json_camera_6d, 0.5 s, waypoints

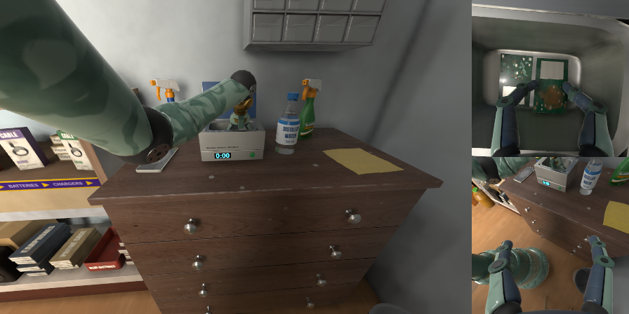R 246 -52 88, -50 29 82, 78 -25 57, 83, tips 0 -50 96, 0 49 97. L 9 -66 511, -4 60 80, 100 -4 7, 27, tips 0 19 96, 0 -19 97. Camera 243, 0 -88 -47
{"right": {"position": [0.246, -0.052, 0.088], "rotation": [-0.372, -0.923, 0.101, 0.785, -0.254, 0.566], "gripper": 0.083, "thumb": [0.000, -0.050, 0.096], "index": [0.000, 0.049, 0.097]}, "left": {"position": [0.009, -0.066, 0.511], "rotation": [-0.074, -0.802, 0.593, 0.997, -0.037, 0.074], "gripper": 0.027, "thumb": [0.000, 0.019, 0.096], "index": [0.000, -0.019, 0.097]}}

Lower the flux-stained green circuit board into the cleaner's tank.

{"right": {"position": [0.246, -0.053, 0.088], "rotation": [-0.372, -0.923, 0.100, 0.785, -0.255, 0.565], "gripper": 0.083, "thumb": [0.000, -0.049, 0.096], "index": [0.000, 0.049, 0.097]}, "left": {"position": [0.009, -0.061, 0.514], "rotation": [-0.074, -0.803, 0.592, 0.997, -0.037, 0.074], "gripper": 0.012, "thumb": [0.000, 0.009, 0.093], "index": [0.000, -0.004, 0.092]}}
